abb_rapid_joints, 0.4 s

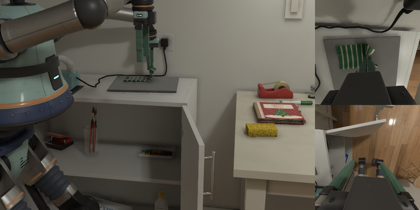R joints 107 -4 -81 71 -76 103 -102, 403 77 1047, 0 0 -100, 0 -100 0, 80. L joints 27 97 -41 71 95 -77 75, 301 681 872, 0 10 -99, 99 14 2, 3. Torso joints 291. Camera 694 -1216 1305, -18 94 -30, 98 19 -1
T_ROB_R: MoveAbsJ [107.2,-4.5,-80.6,70.7,-76.1,102.9,-101.7], vmax, fine, tool0;
T_ROB_R: g_MoveTo 80.0;
T_ROB_L: MoveAbsJ [26.9,97.5,-40.6,71.2,95.4,-77.1,75.4], vmax, fine, tool0;
T_ROB_L: g_MoveTo 2.6;
Set_torso [290.8];

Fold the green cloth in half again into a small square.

T_ROB_R: MoveAbsJ [107.1,-4.4,-80.6,70.8,-76.1,102.9,-101.7], vmax, fine, tool0;
T_ROB_L: MoveAbsJ [28.7,107.4,-58.4,75.5,113.8,-67.8,66.5], vmax, fine, tool0;
T_ROB_L: g_MoveTo 3.9;
